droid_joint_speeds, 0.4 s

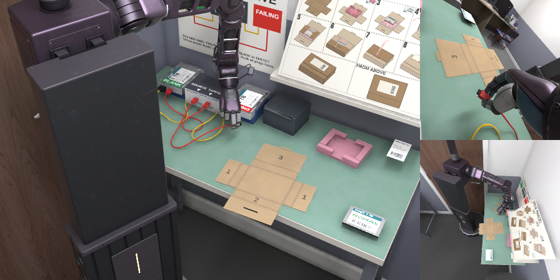R joints 46 84 -125 81 -60 49 2, 58 -480 81, 0 1 -100, -88 48 0, 11, tips 13 29 103, 19 52 105, 6 52 105, -8 36 47, -18 35 43. Torso joints 851. Base. Camera -961 296 1138, 62 -42 -66, -57 -82 -1

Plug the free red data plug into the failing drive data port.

[0.16, -0.12, 0.03, 0.23, -1.27, 0.17, -0.01, 1.00, 0.000, 0.000, 0.000, 0.000, 0.000, 0.000, 0.000, 0.000, 0.000, 0.000, 0.000, 0.000, 0.000, 0.000, 0.000, 0.000, 0.000, 0.000, 0.000]
